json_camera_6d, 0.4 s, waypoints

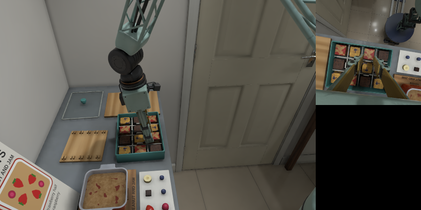R -40 114 888, 18 78 60, 11 59 -80, 42. Camera 677, 0 -81 -59
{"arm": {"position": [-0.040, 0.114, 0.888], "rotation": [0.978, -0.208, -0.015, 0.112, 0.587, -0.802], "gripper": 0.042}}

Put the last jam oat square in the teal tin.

{"arm": {"position": [-0.040, 0.118, 0.890], "rotation": [0.979, -0.205, -0.013, 0.113, 0.589, -0.800], "gripper": 0.040}}
